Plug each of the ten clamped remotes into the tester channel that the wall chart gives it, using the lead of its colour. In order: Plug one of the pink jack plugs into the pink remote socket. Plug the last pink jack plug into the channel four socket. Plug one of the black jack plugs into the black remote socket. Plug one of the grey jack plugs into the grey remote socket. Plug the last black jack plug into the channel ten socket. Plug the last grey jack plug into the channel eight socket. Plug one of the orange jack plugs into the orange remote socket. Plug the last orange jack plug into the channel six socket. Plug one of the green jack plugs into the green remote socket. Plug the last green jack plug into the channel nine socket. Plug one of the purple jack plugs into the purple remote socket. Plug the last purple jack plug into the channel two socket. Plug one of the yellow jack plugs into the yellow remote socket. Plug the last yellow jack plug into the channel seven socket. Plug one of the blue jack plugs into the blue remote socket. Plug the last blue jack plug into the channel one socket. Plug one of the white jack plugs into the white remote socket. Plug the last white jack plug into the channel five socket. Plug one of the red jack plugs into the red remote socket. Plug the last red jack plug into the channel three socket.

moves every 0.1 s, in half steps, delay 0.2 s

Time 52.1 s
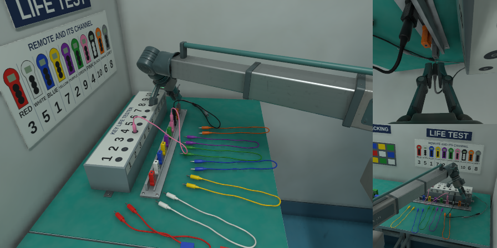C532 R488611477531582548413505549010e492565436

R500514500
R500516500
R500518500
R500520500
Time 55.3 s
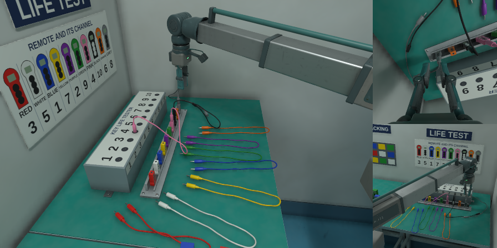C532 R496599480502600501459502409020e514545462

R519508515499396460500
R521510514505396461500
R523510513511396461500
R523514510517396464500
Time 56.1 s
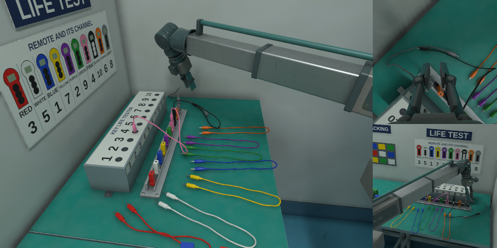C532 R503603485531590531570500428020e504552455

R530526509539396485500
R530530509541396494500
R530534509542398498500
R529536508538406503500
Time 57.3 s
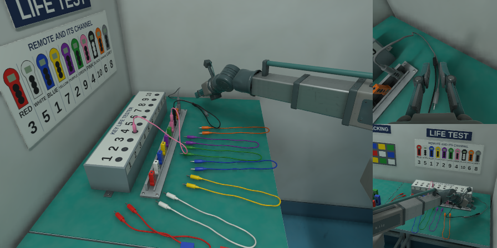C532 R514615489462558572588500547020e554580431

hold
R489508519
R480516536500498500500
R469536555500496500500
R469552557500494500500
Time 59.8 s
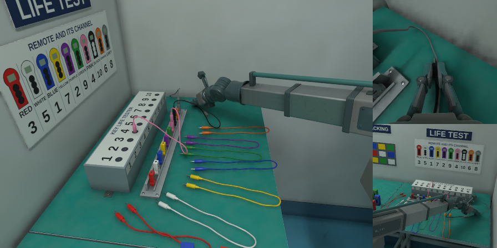C532 R508630499459558570586500550010e549593442

R496454498494500495500
R492424499480502488500
R484402499467502480500
R477384500449506471500
R469370499436512466500
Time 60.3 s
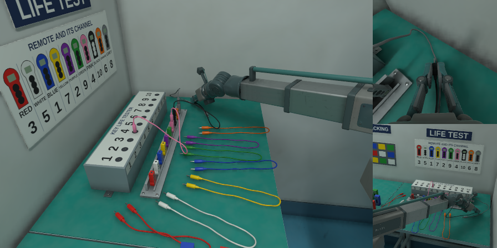C532 R507624499461561568587500550010e548586443

R462366499425524465500
R456368499419538464500
R449378496416548467500
R441390493415554472500
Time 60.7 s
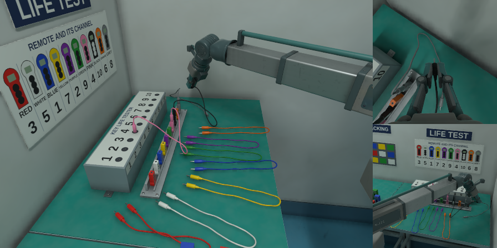C532 R503604499477585546590500544010e534557455

R431410480414558481500
R423430466415562488500
R416454451417566494500
R413474441420568501500
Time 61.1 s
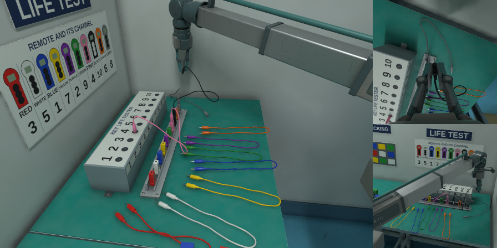C532 R494586498499600505598501517010e512533478

R408494430426572509500
R408514430433574514500
R427548458453574514500
R452580494473568508500
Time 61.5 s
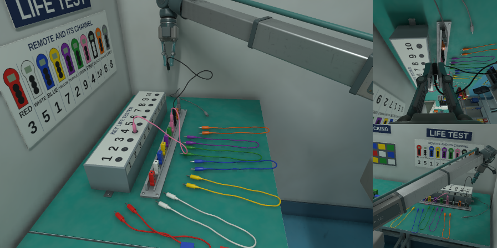C532 R480580489493592462598500480010e502531493

R478594517490556503500
R493592521497540502500
R498574514500524500500
R502558509
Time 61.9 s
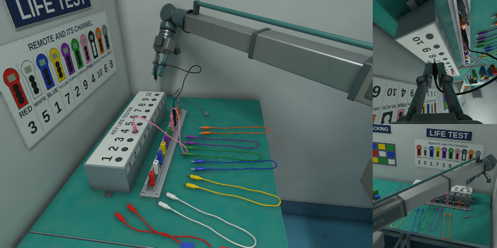C532 R470589485470582451583497445010e504545495

R501534504
R501518502
hold
hold
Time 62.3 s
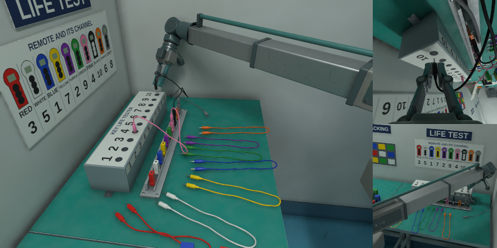C532 R470600487465581454577497437010e507555495

hold
hold
hold
hold
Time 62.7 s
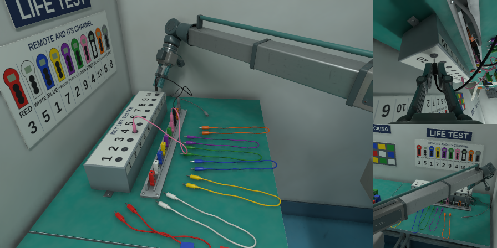C532 R470600487465582454577497437010e507555495

hold
hold
hold
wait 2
R499502498500500503500
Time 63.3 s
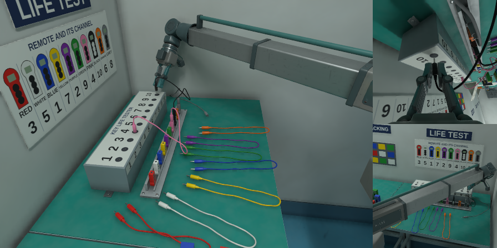C532 R470600487465582454577497437010e507555495

R499506498
R500510500
R498512501
R498514501
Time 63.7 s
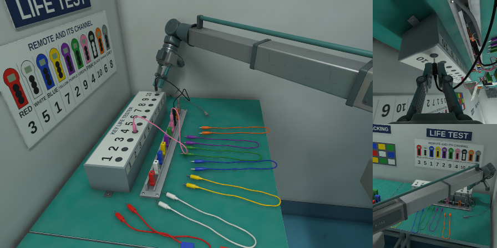C532 R470601486464581454577498437010e507556494

R500514500
R500516500
R500516500
R500518500
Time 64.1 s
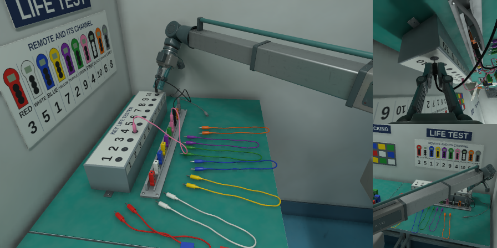C532 R470603487464581454577498437010e508558495

R500518500
R500520500
R500524500
R499528498
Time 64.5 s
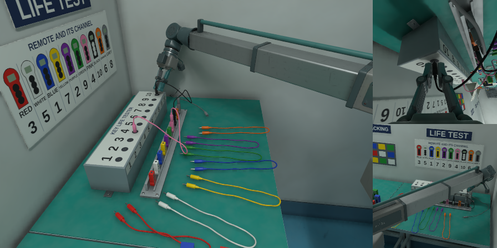C532 R470604487464581454577498437010e508560495

R499526498
hold
hold
hold
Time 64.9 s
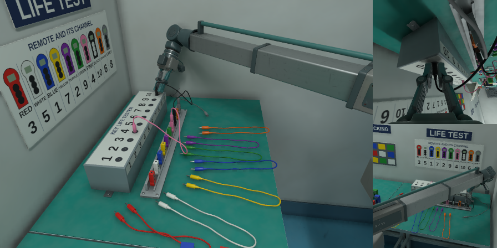C532 R470606487463580453577499437010e508561495

R499518498
R499510498
R499502498502500496510
R499500498502500496509
hold
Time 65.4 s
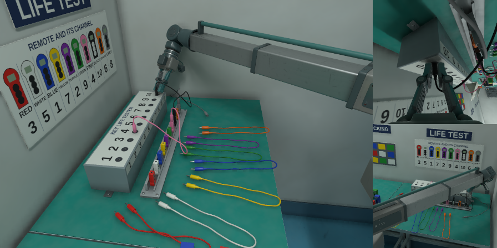C532 R470606487463580453577499437010e508561495

hold
R500494500
R504476499
R509450498
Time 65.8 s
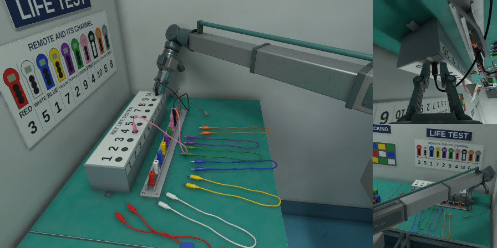C532 R470606486464581454577498437020e508560495

R513414497502504499500
R522390498505512496500
R548398503511536489500
R576420507520560480500
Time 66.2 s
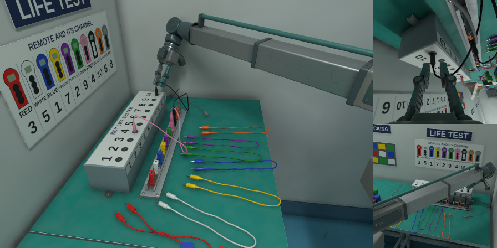C532 R471597486464581455577498436020e509554494

R597454501524580469500
R602478491525590463500
R599492484519596460500
R595498482515598458500
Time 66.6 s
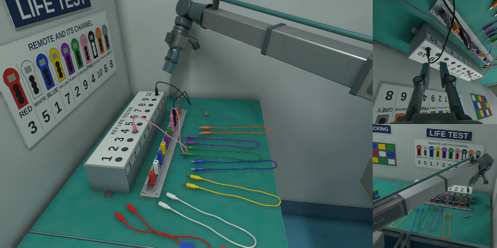C532 R483584487463590476551498414020e519538485

R589502484508598455500
R583508486502598453500
R577522488494598454500
R572538492488598456500
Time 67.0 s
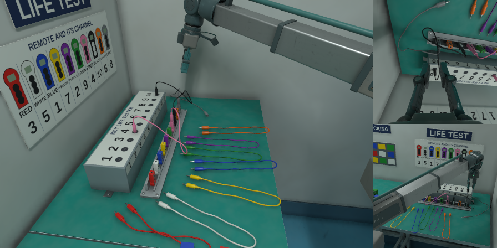C532 R499584484480598500498499400020e528533468

R562558495482598458500
R550574499477598460500
R538588501472596464500
R531596501468592469500
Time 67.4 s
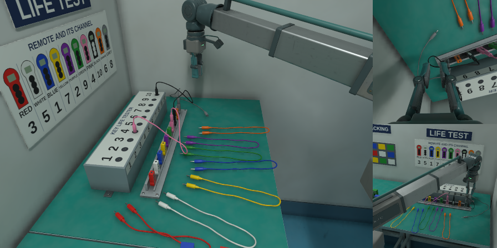C532 R511590482504600497445500417020e526536466

R526594500469580476500
R521586501474568482500
R517570502480550490500
R511552501485534494500
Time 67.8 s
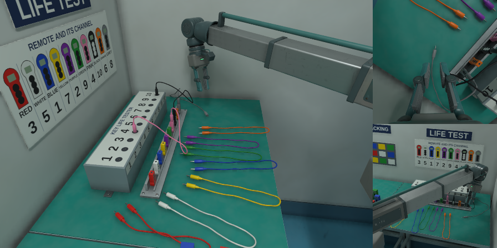C532 R516606483514596475411501454020e524551477

R506530501
R503514500496508498500
R500504500
hold
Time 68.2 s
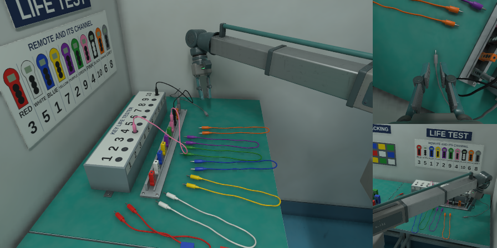C532 R518614483512593464404502471020e527562484

hold
R501524489501502502500
R504546479500502503500
R506570478501502504500
R505576484
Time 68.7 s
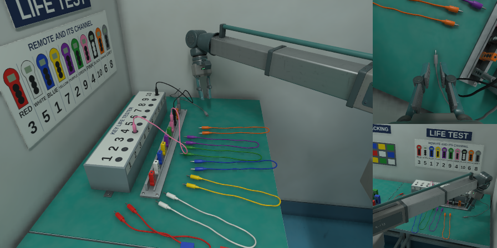C532 R518615483512593464404502472020e527563484

R502566493
R500552497
R500530500
hold
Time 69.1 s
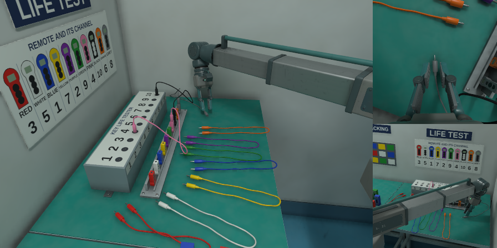C532 R519626480510593464404500473020e529573481

hold
hold
hold
hold
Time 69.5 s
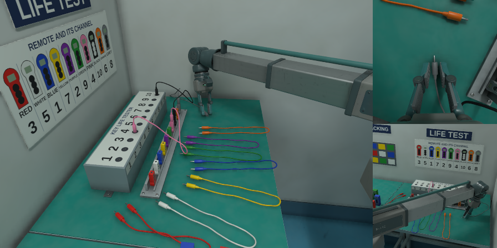C532 R519630480510593465404500473020e529576481

R500500500500500500491
hold
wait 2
R500500500500504500500
R497498500498518501500
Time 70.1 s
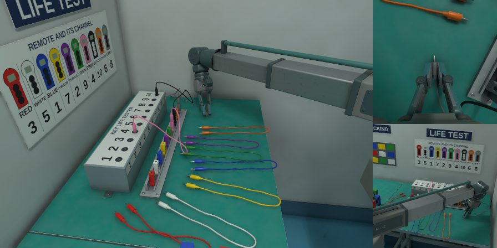C532 R519630480510593465404500473011e529576481

R496498498497534500500
R494498499497552500500
R492500499497566500500
R490500500496572501500
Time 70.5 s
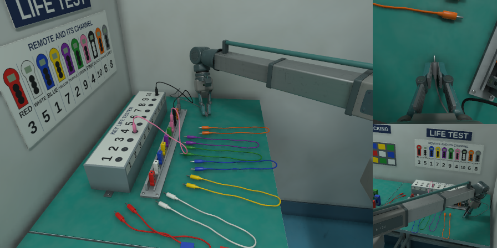C532 R518630479506593463401500484012e531576482

R491500502493576501500
R492500503488574504500
R494500505485574507500
R494500505480572510500
